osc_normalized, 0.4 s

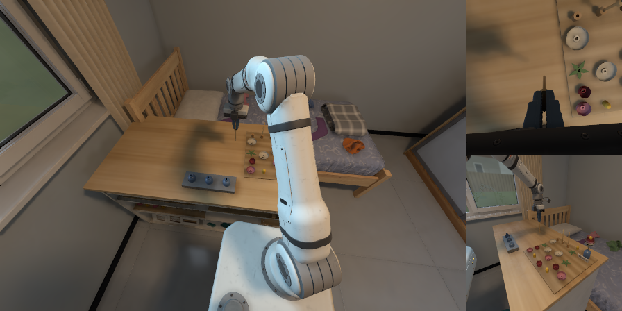R 616 259 193, 0 -1 -100, -3 -100 1, 5. Base. Camera -3 163 757, 60 11 -79, 17 -98 0

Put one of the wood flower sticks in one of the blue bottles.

[-0.476, 0.364, 0.040, 0.000, 0.000, 0.000, 1.00, 0.000, 0.000, 0.000]
